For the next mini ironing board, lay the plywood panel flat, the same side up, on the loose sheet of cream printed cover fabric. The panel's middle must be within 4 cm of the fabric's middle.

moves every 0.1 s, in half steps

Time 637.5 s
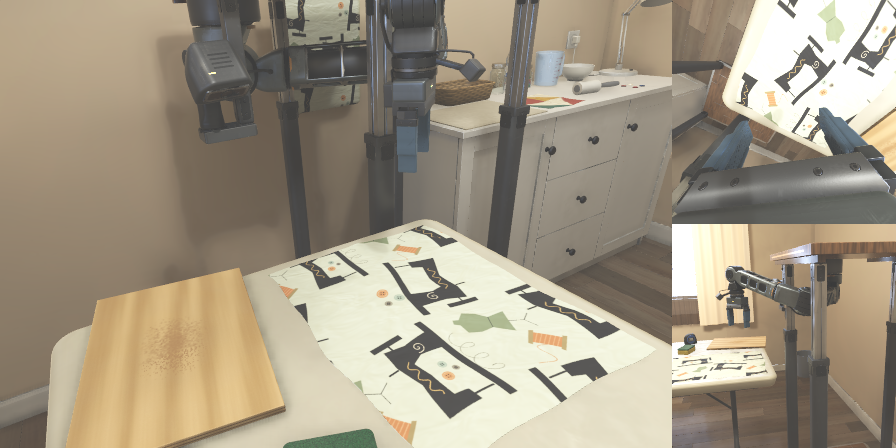C526 R532558422501600501464502407094e545526506

R501498503
R521504508495494497500e500492522
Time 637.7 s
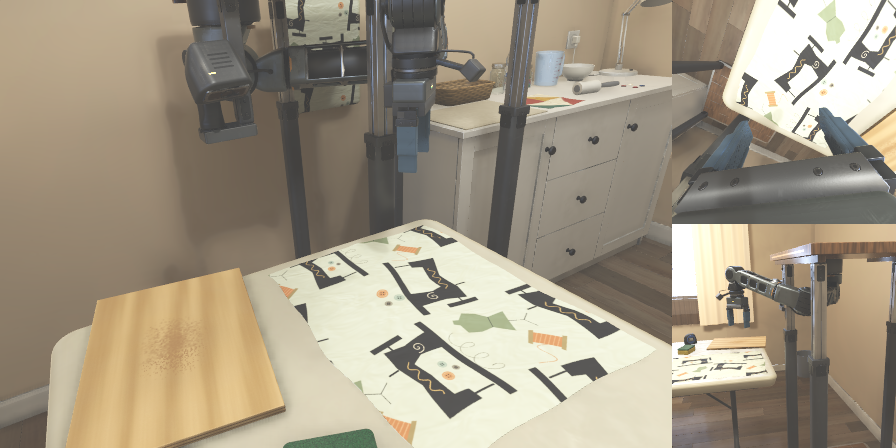C526 R532558422501600501464501407094e545526506

R551516518489484495500e500484555
R579526529482476491500e498500574
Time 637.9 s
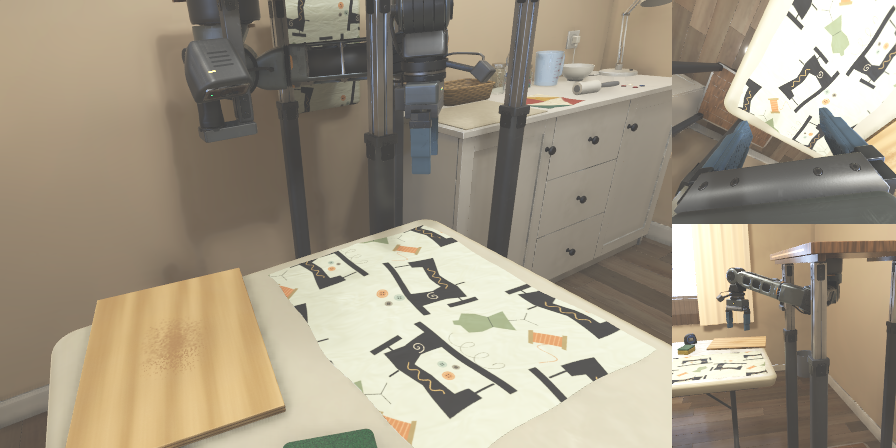C526 R539560424504600496471498404094e545524511

R593532533478472490500
R592532535477472492500e491594556
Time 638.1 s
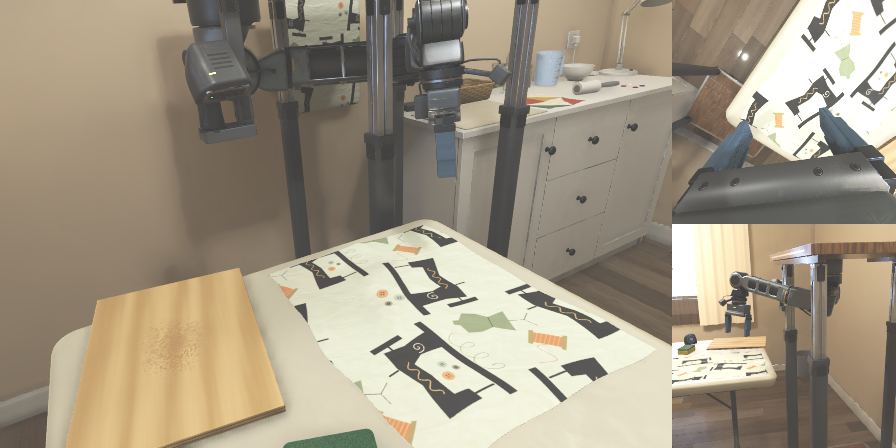C526 R549564427508599489481491402094e545527519

R587526535479474492500e484644525
R583530535479474492500e471668504
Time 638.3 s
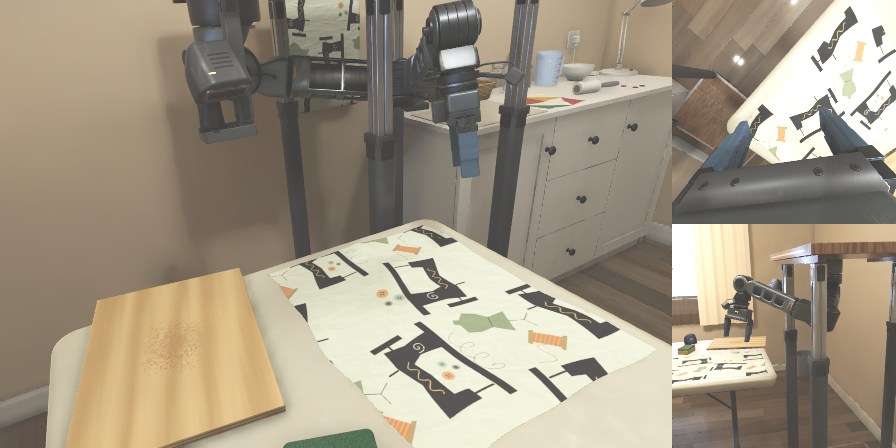C526 R558567430512598482490483402094e543541523

R589532542478472490500e458666495
R590536552478470490500e448652493
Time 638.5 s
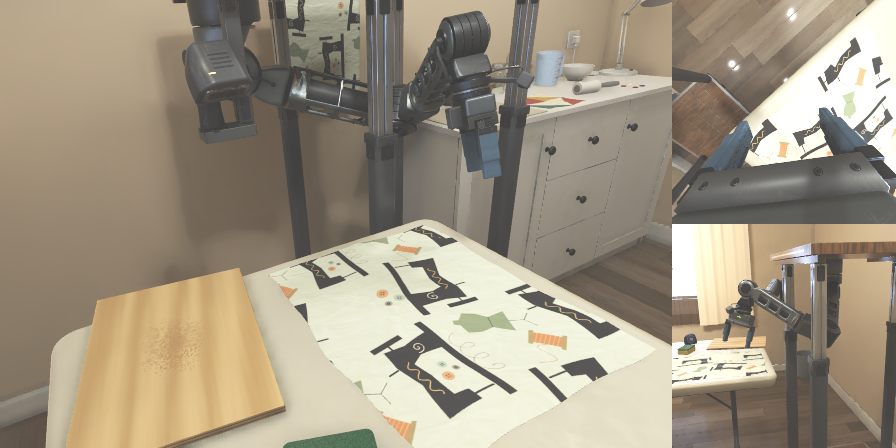C526 R567571435517595476499475403094e539559523

R589540560479470488500e441636494
R585542567478470485500e437622492
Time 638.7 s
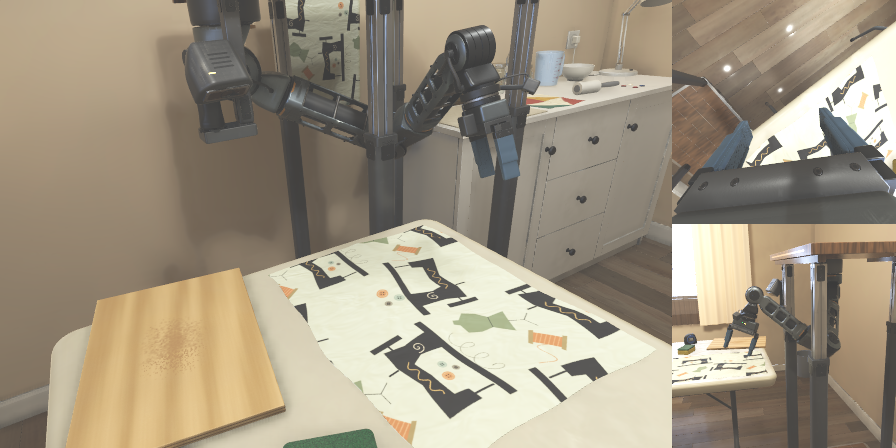C526 R576575441524593470509468406094e533573522

R578544574479472483500e431612492
R568546581482472482500e427604490
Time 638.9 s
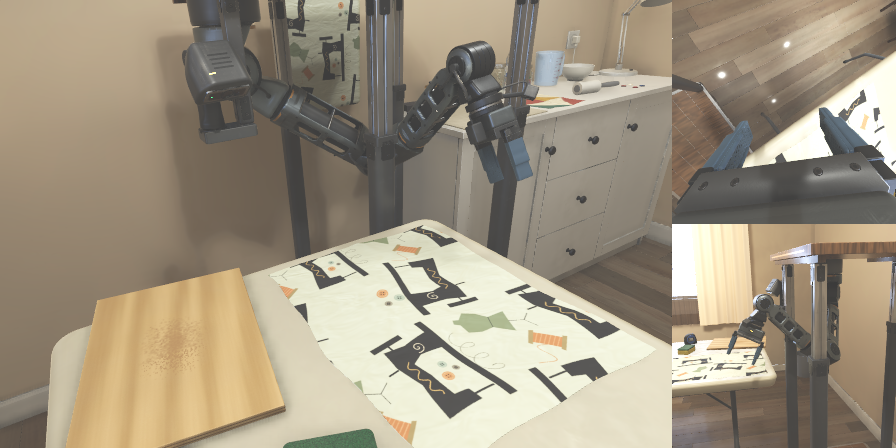C526 R584580449532588466516460410094e526585522

R558546587484472482500e423594490
R548548594487474481500e421586489
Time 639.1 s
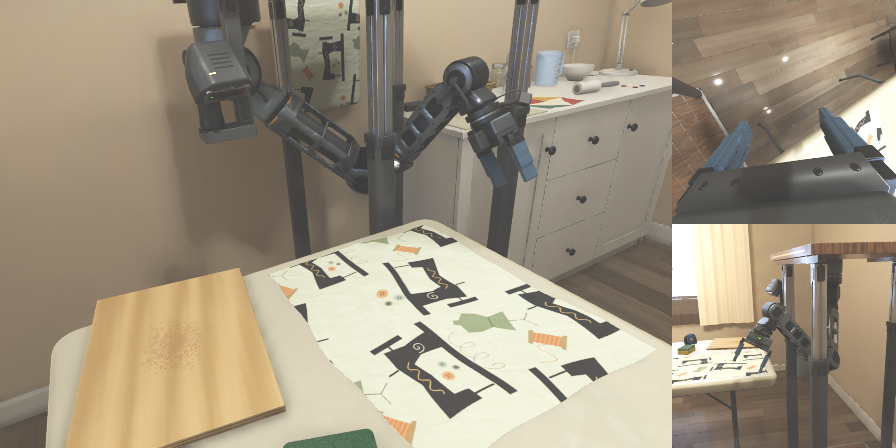C526 R590585458541584465522454414094e518595521

R536546601491476482500e421576489
R524548604494476484500e423568490
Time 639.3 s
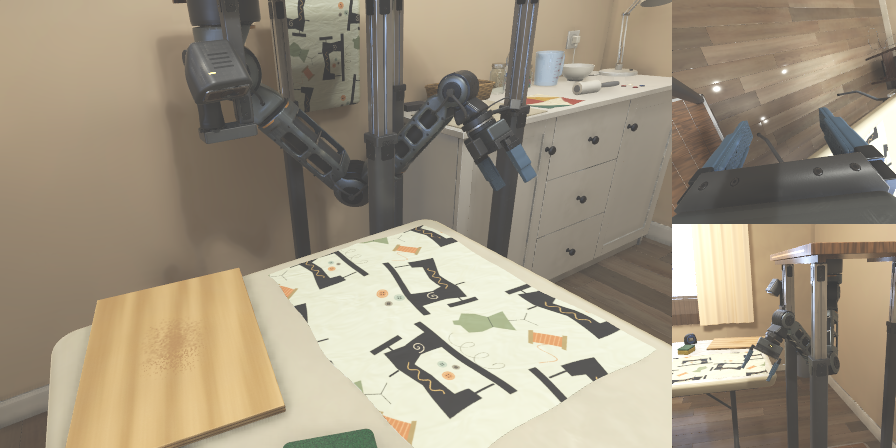C526 R594590468549580466526449418094e510603520

R514544606498474486500e426558492
R506542609501474489500e432550490
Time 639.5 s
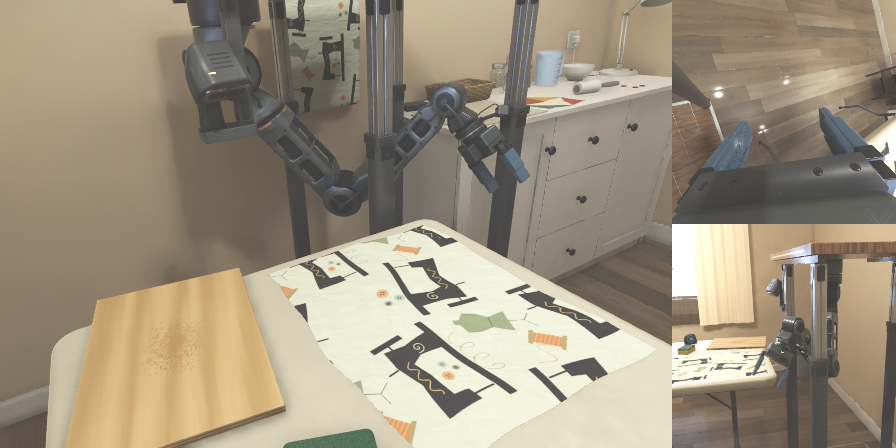C526 R595595480556578470531447421094e502609519

R495538613505474494500e442540481
R484536612509474500500e452532475
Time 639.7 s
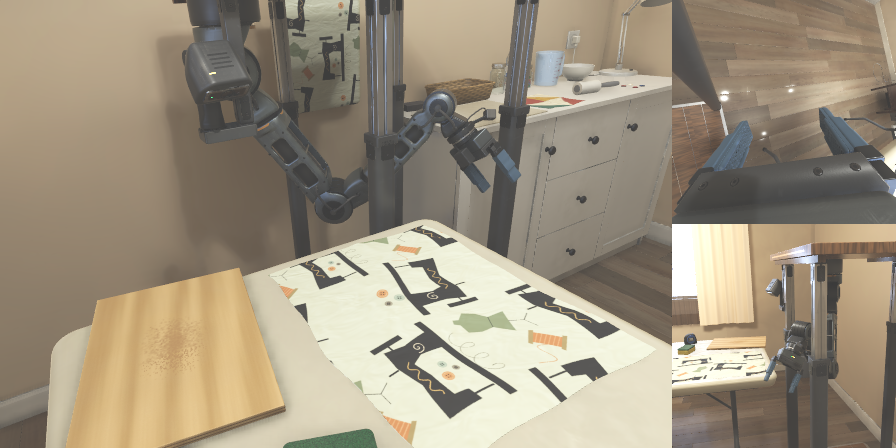C526 R594599492559577477538448423094e496613518

R475532612514472507500e465522472
R466528610518470513500e478512472
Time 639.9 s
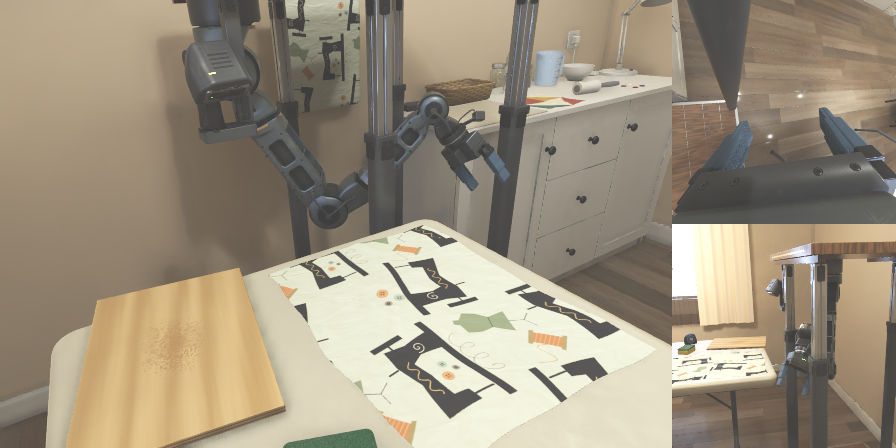C526 R592602503559580487547454425094e492616515

R456520603521470517500e485508471
R448514595523472517500e491506472
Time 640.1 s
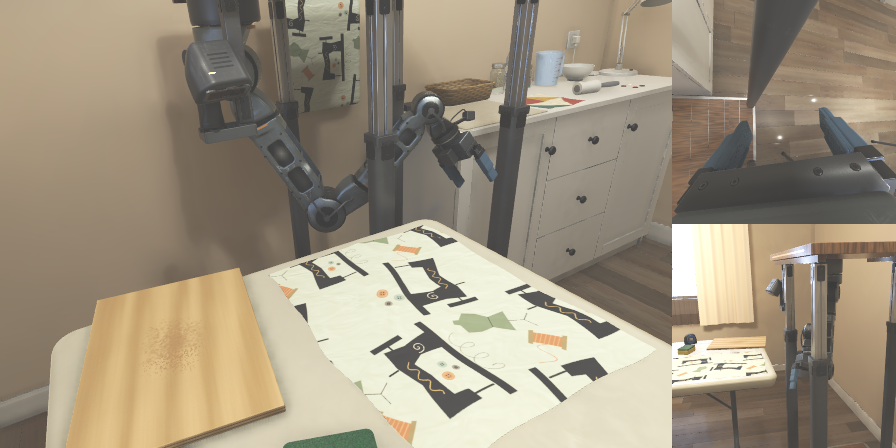C526 R587604514555584500557462427094e490617512

R442508585524472520500e494504471
R437506576523474522500e494502471
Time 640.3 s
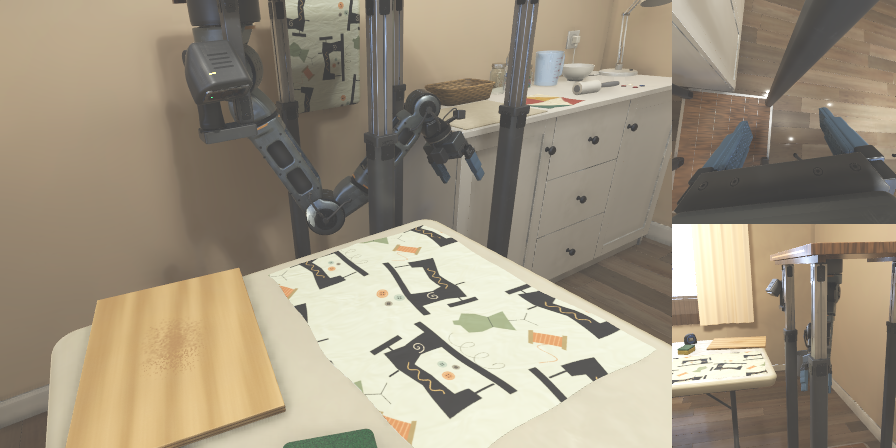C526 R581605523549587512566472430094e489617509

R440500560520478518500e494502471
R446500549517482515500e493502459
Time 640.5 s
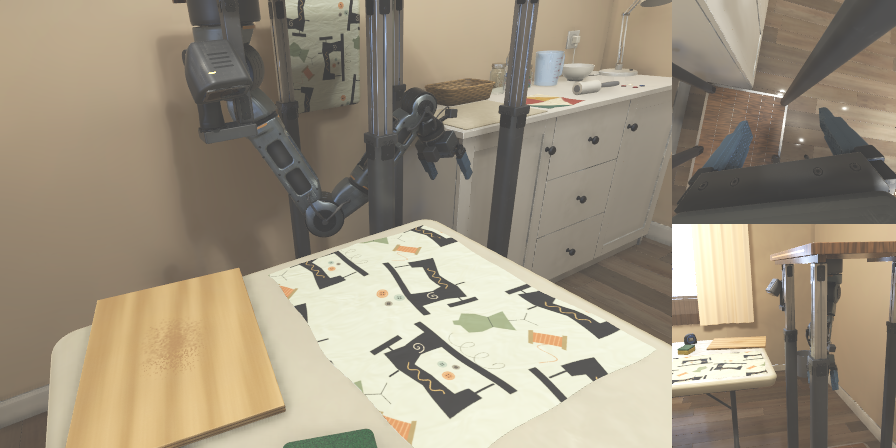C526 R574605529542588521573481434094e488617506

R444502544515482514500e493500439
R431506543516482517500e485500433
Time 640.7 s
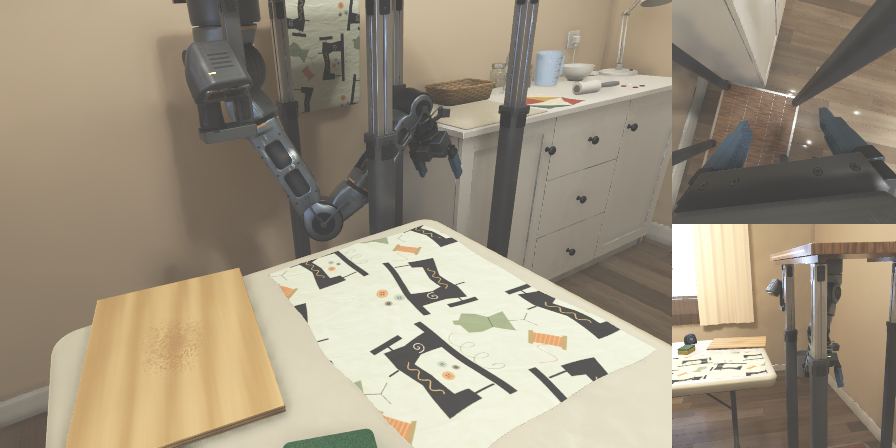C526 R568606534536589529578488438094e488618501

R415512539518480518500e470506442
R402518533518480518500e452514457
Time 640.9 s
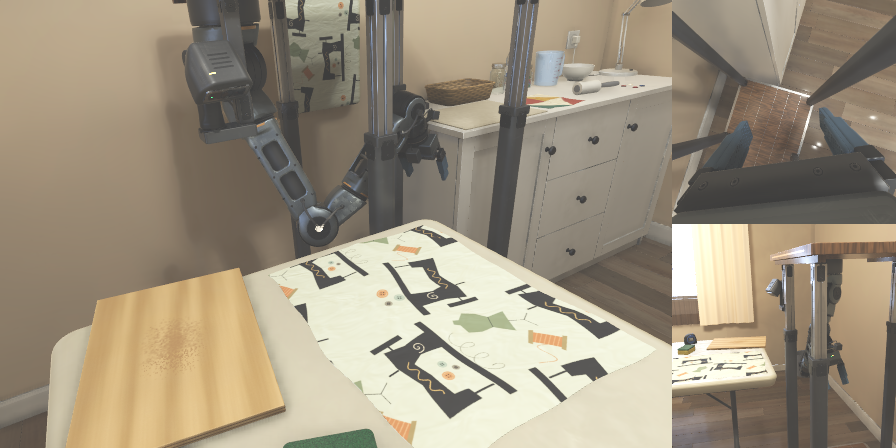C526 R559607538529588537582497443094e484618495

R399524525516482517500e439518471
R406528515513484515500e432520481
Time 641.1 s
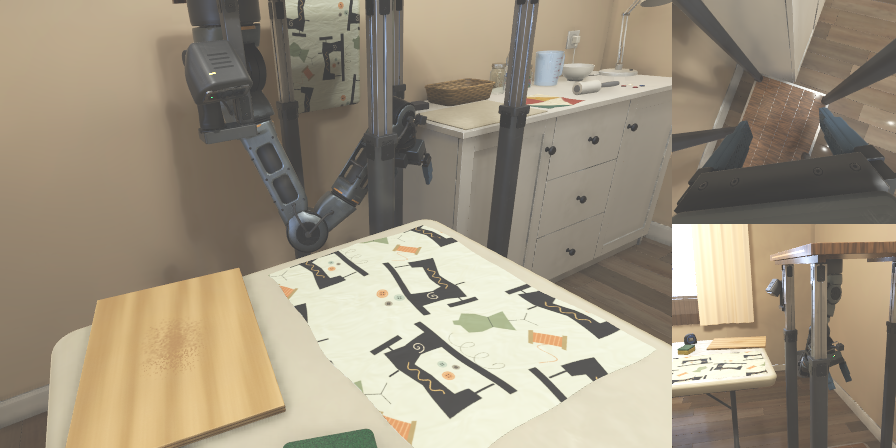C526 R549610541522587544586504449094e478620492

R415530506509488513500e431518487
R429528500506490510500e437516492
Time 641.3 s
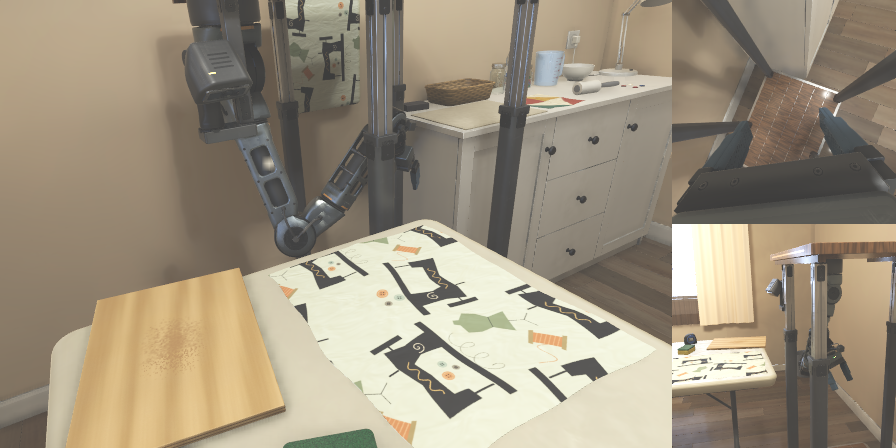C526 R540613542517586547587509452094e470622491

R444522496506494507500e444512496
R454520494504496506500e453510497
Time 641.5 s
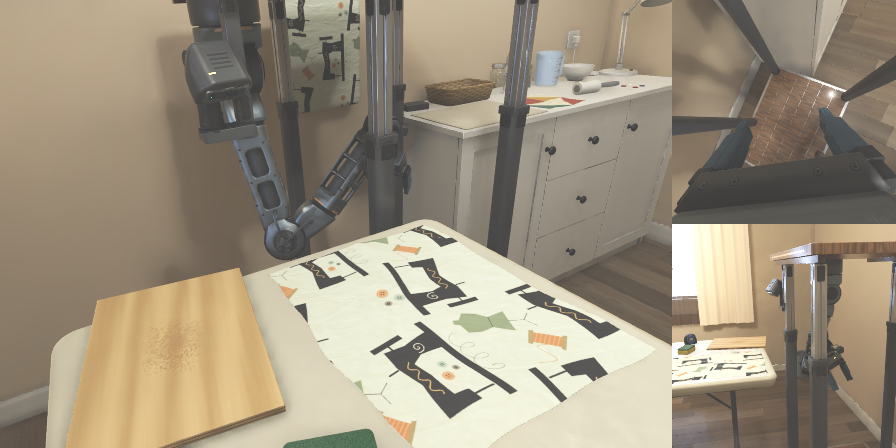C526 R535616541514586549588512454094e464624491

R457520493504496506500e453508500
R459520494502496505500e453506500
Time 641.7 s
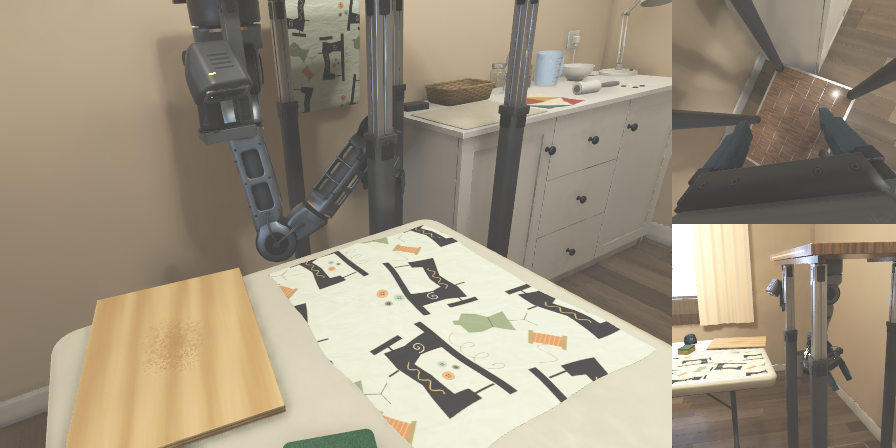C526 R530618541512585551588514456094e459625491

R464518492502496505500e457502488
R465516490503496504500e462496464
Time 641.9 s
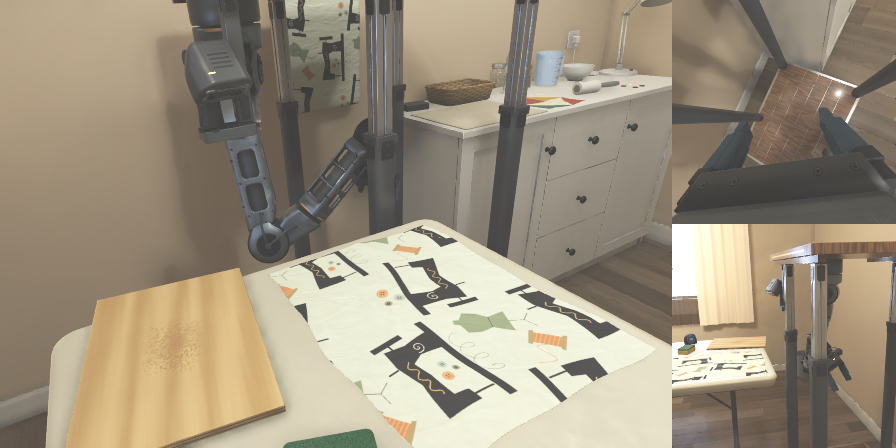C526 R527620540510585552589515457094e454625490

R465516490503496504500e462490440
R464518492503496504500e460484435
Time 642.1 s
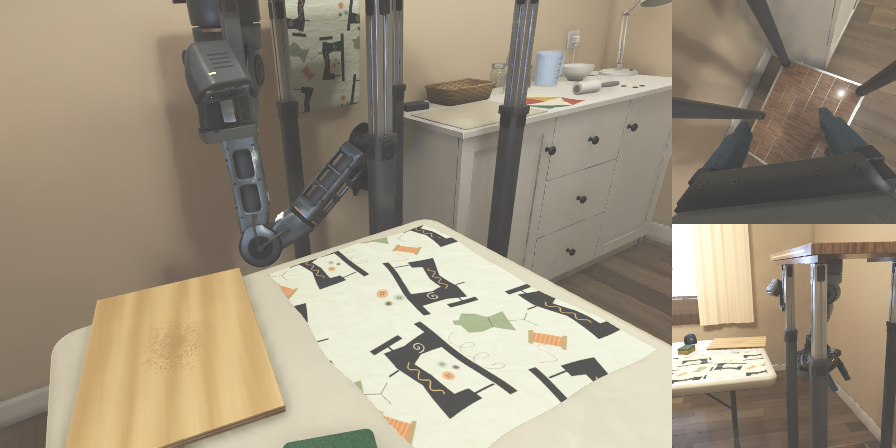C526 R523622539509584553589516458094e450624484

R449528482505496504500e438474415
R426540469508496506500e404460395
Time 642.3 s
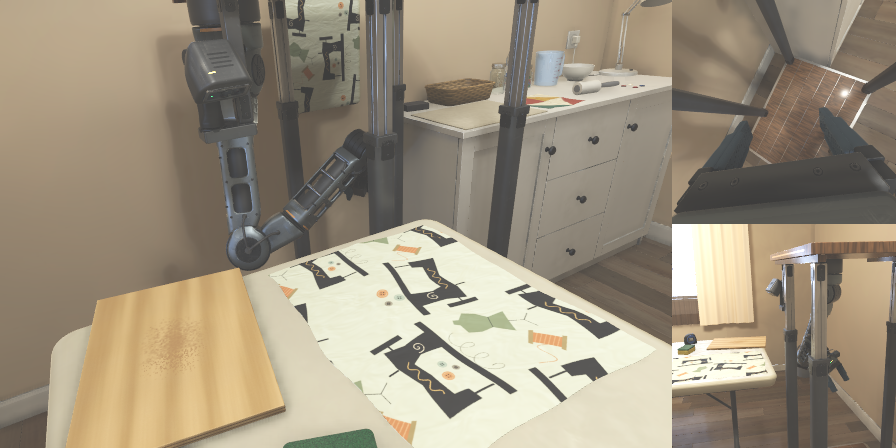C526 R517625536507584554590518460094e445622476

R410546457511496505500e381446392
R409544450512496503500e370436410
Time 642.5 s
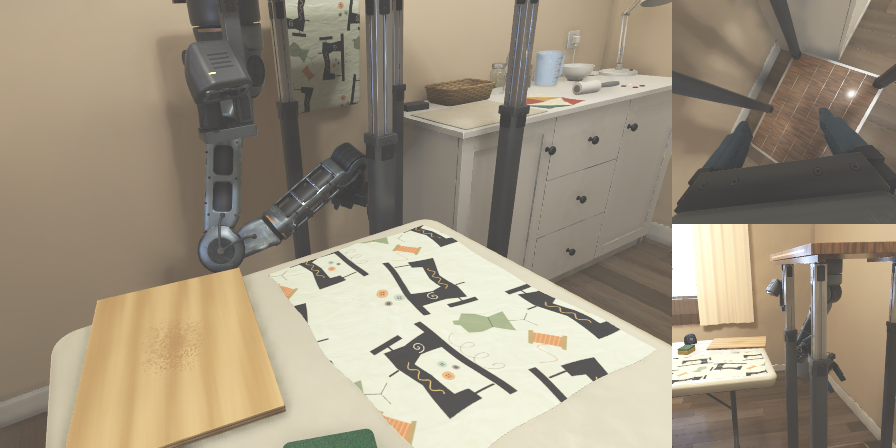C526 R507630532505581558590521462094e432616464

R411538440510498502500e370428429
R416530435508500502500
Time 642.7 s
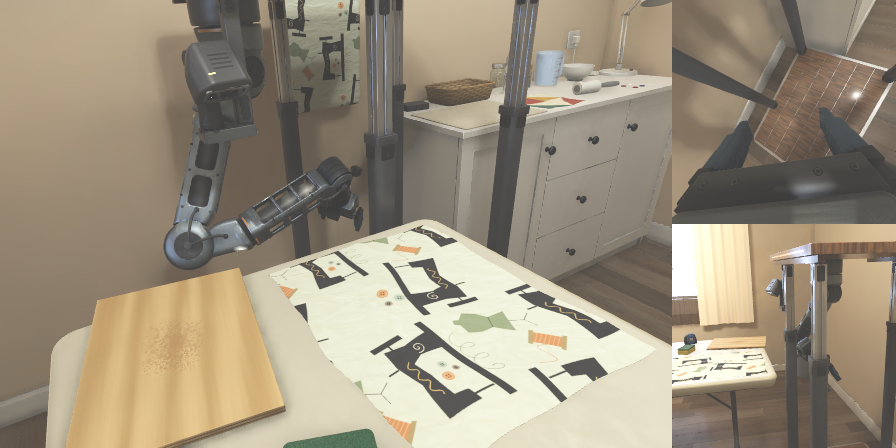C526 R498634525505579560590523463094e418609457

R418522430506500501500
R419514424506498501500
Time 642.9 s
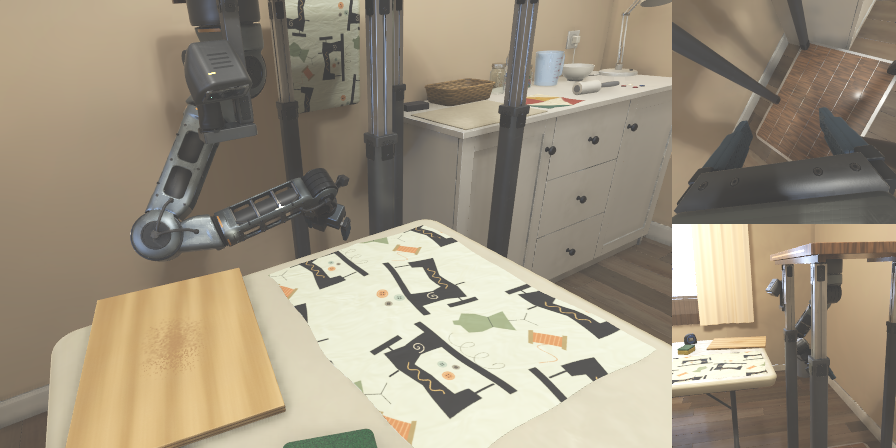C526 R489636518505578562590524463094e405601453

R422504421
R423496419500500500500e399426507
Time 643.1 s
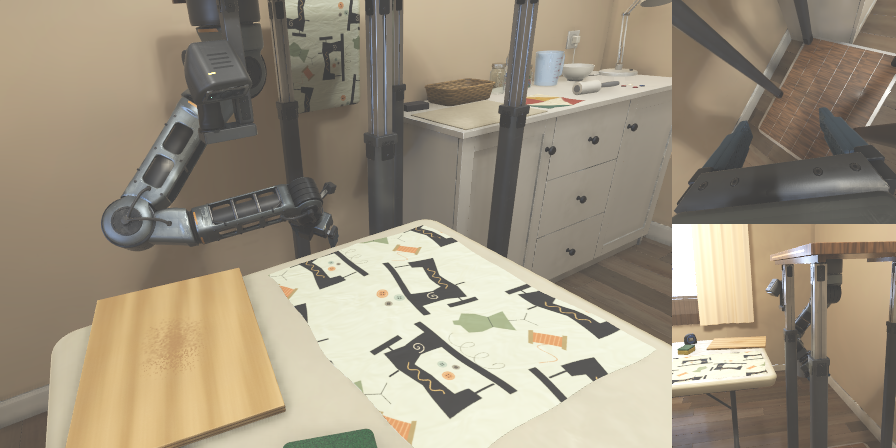C526 R481637509505577563590524464094e394592451

R423488419e403428518
R425482420496500500500e413424516
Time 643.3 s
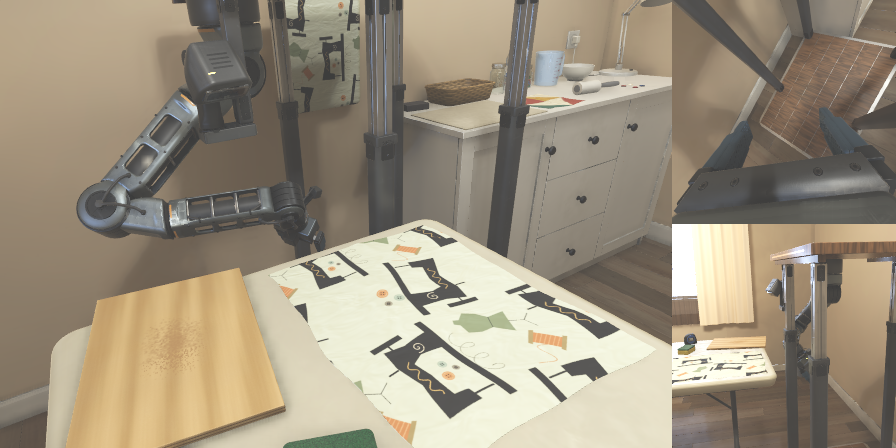C526 R472636500505578563590523463094e383584453

R426476418494500499500e424414510
R429472417494500499500
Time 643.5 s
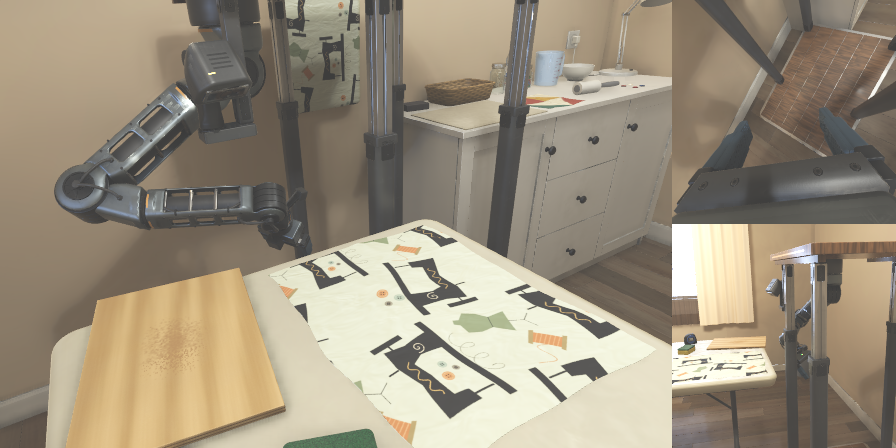C526 R465633492506579561590522463094e374575455

R430468418491500500500
R430464420488500501500
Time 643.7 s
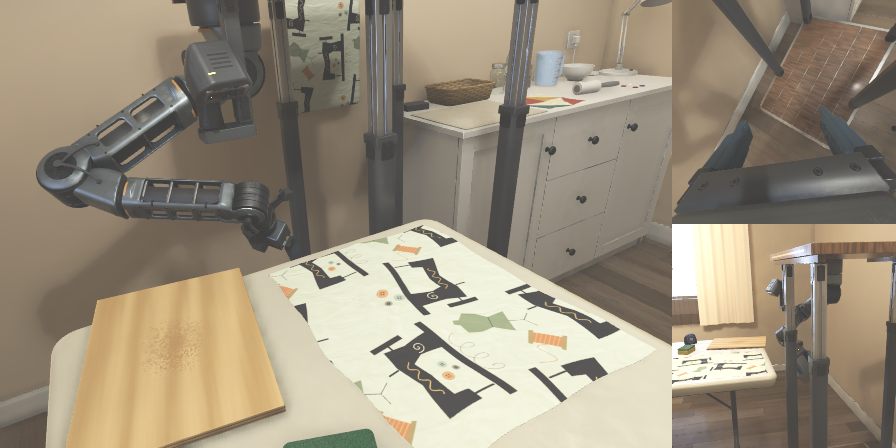C526 R457630483506581558590520462094e368567457

R430460420488500501500
R431458421487500500500
